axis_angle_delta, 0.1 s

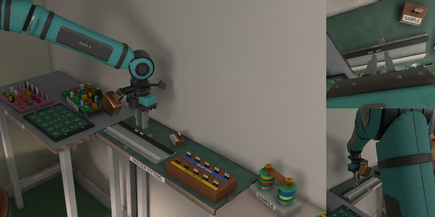R 786 204 62, 0 -1 -100, 74 -67 1, 22. Base. Camera 960 -1019 764, -7 88 -46, 100 8 1

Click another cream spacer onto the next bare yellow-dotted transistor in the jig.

position: -0.4 0.4 -0.8; rotation: 0.72 0.64 0.26 0.3
base: 0.0 0.0 0.0
